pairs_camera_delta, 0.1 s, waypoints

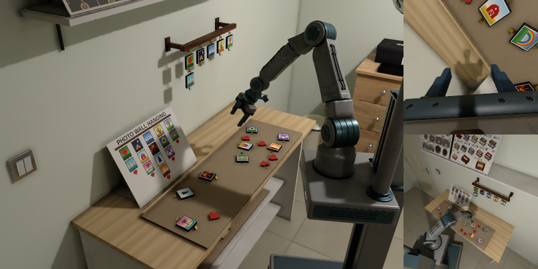R 170 -80 1855, -41 66 63, 37 75 -55, 71. Base. Camera 1061, -1 -86 -50

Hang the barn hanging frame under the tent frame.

position x=+41 y=+51 z=+30 rotation rx=-18.3 ry=+36.0 rz=+8.7 | base forward=+0 left=+0 turn_left=+0.0
